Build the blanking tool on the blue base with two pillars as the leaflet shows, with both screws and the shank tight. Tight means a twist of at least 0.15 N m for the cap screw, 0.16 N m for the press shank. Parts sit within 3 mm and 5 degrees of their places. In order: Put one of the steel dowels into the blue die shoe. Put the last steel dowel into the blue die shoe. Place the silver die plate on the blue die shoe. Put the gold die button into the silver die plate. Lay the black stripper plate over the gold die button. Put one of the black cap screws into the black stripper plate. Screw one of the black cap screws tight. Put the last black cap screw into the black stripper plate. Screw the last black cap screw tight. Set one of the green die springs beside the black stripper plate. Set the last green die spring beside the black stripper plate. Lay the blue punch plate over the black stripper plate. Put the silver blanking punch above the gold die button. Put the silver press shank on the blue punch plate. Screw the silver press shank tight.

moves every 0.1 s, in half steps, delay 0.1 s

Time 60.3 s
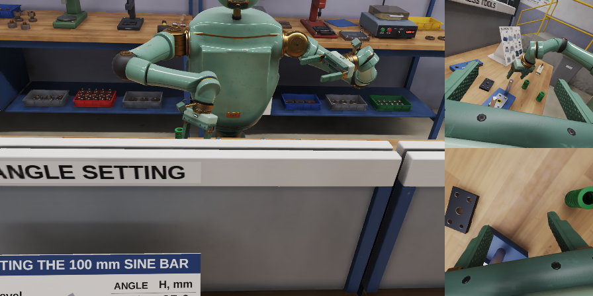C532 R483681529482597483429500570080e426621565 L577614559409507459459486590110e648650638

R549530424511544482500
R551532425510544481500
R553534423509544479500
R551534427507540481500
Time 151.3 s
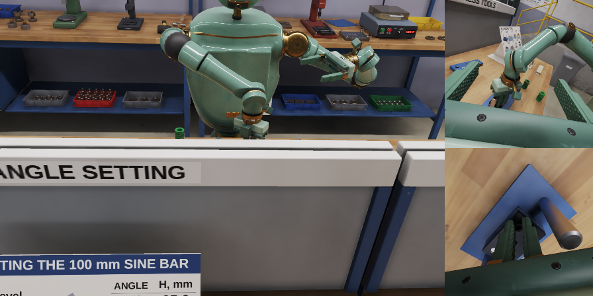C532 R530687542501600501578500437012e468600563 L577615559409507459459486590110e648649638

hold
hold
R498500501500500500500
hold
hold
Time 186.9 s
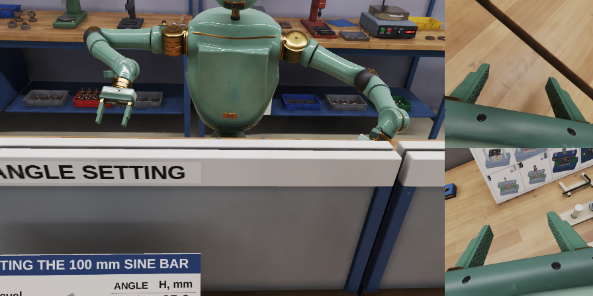C532 R406662543484559421402500520080e375621649 L607685506445576466448500585082e638640593

B507502429
B507503424
B507503423
B507503420
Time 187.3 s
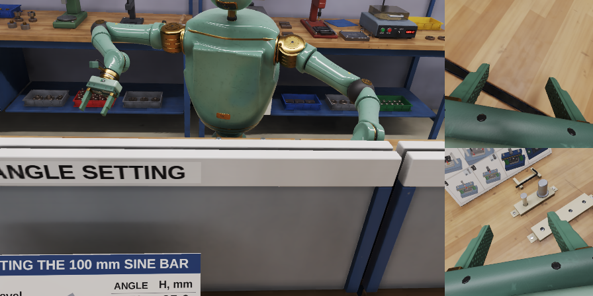C532 R384662567467559426409500541080e378621678 L572685487439576479468500595082e621640565

B507502421
B507502422
B507503427
B506503431
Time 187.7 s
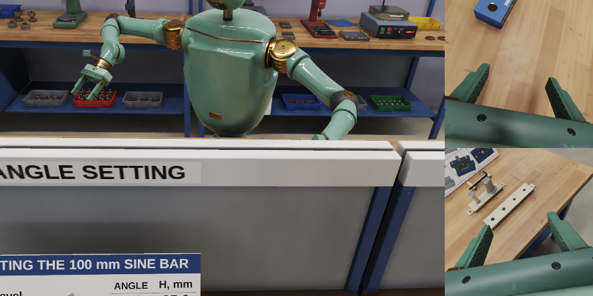C532 R367662597451559436421500561080e386621706 L531685475436576494491500600082e597640540

B506502436
B505502444
B504502453
B504501463
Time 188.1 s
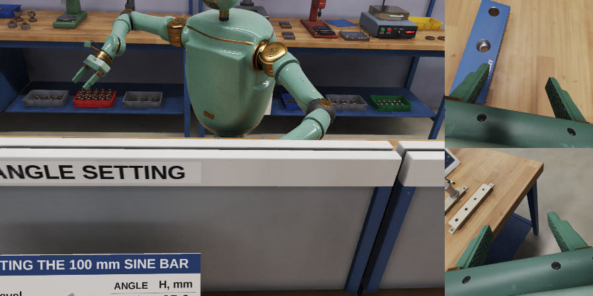C532 R359662622440559446433500575080e397621725 L498685473436576506509500600082e576640525

B503501472
B501501482
hold
hold
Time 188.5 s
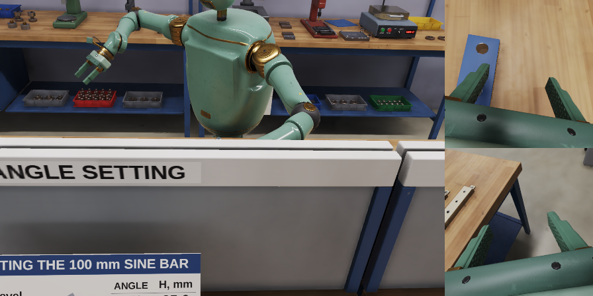C532 R357662633436559451439500579080e402621731 L484685474436576511517500599082e568639521

hold
hold
hold
hold
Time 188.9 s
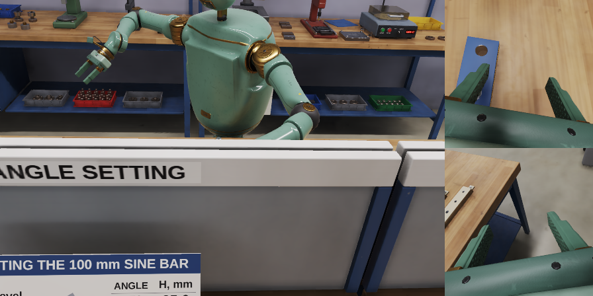C532 R357662633436559451439500579080e401621731 L485685474436576511516500599082e568639521

L507498478499498498500
L517498452500496497500
L522500434499494496500
L524502427499494496500
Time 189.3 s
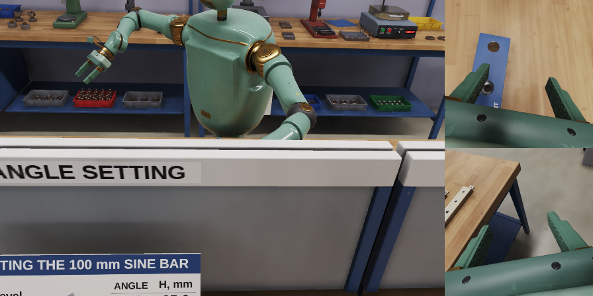C532 R357662633436559451439500579080e401621731 L488685465437577509514500599082e563639519

L519512442499496496500
L511520464
L507514484499498498500
L503504495
